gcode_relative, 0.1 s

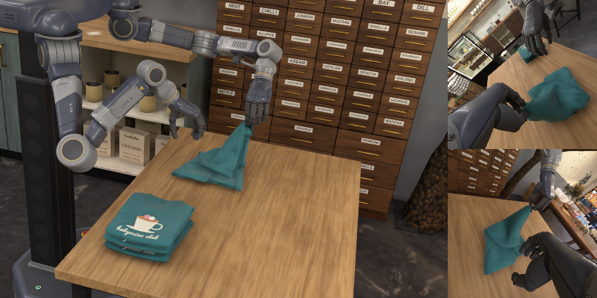R 434 -103 962, 0 1 -100, 81 59 1, 44, tips 15 17 124, 21 76 125, 4 76 125, -13 77 122, -28 79 109. L 601 68 976, 0 -1 -100, -1 100 -1, 0, tips 16 -43 122, 20 -58 126, 4 -54 124, -12 -52 122, -27 -53 109. Base. Camera 884 -1491 1642, -20 87 -44, 96 27 9

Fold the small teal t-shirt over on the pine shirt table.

T1 G91 G1 X0.0 Y1.3 Z0.1 A0.0 B0.0 C0.0 S43.8
T2 G91 G1 X0.0 Y1.3 Z-0.1
